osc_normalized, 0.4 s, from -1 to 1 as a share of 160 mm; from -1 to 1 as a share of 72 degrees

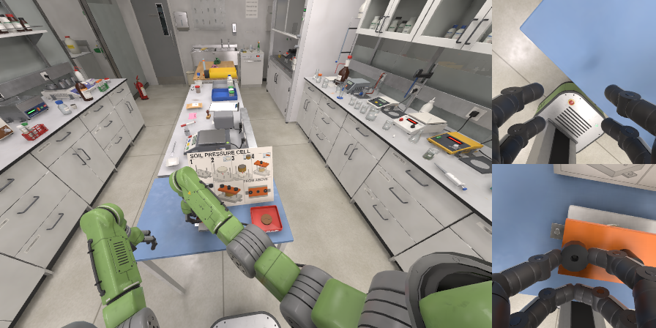R 512 153 93, 0 0 -100, 20 -98 0, 19, tips 18 -16 146, 18 19 146, -18 4 141, -18 -5 141. L 399 369 74, 0 0 -100, 70 -71 0, 57, tips 18 36 146, 18 -37 146, -18 -36 146, -18 36 146. Base. Camera 116 -7 765, 73 -9 -68, -12 -99 0

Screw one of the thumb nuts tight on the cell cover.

[0.004, 0.036, -0.003, 0.006, 0.000, -0.249, 0.94, 0.002, -0.019, 0.019, 0.000, 0.019, 0.031, 0.000, 0.019, 0.020, 0.000, -0.021, 0.029, 0.000, 0.000, 0.000, 0.000, 0.000, 0.000, 0.10, 0.000, 0.000, 0.000, 0.000, 0.000, 0.000, 0.000, 0.000, 0.000, 0.000, 0.000, 0.000, 0.000, 0.000, 0.000]
